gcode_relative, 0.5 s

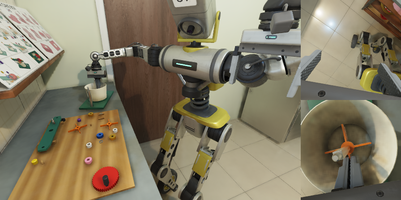R 250 -584 75, 19 19 -96, 72 -69 0, 2. L 195 281 309, 0 0 -100, 0 -100 0, 110. Base. Camera 613 359 441, -59 -67 -44, -74 67 -3

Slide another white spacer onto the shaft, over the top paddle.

T1 G91 G1 X0.0 Y0.1 Z12.6 A-0.2 B0.3 C0.0 S14.8
